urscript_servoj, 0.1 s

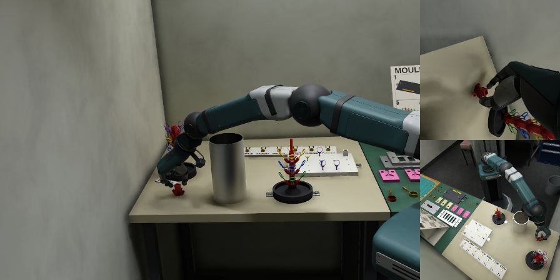R joints -18 70 41 31 -45, 818 229 41, 27 -36 -89, 60 79 -13, 15, tips 15 26 125, 15 68 126, 6 44 74. Torso joints 577. Base. Camera -373 868 653, 79 -51 -34, -57 -82 -8
servoj([-0.3101, 1.2190, 0.7238, 0.5392, -0.7839])
rq_move(216)
set_thumb([0.015, 0.026, 0.125])
set_index([0.015, 0.068, 0.126])
set_middle([0.006, 0.044, 0.074])
set_torso([0.577])
set_base([0.000, 0.000, 0.0000])

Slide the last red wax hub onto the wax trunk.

servoj([-0.3102, 1.2256, 0.7231, 0.5326, -0.7839])
rq_move(235)
set_thumb([0.015, 0.030, 0.124])
set_index([0.016, 0.063, 0.125])
set_base([0.000, 0.000, -0.0003])
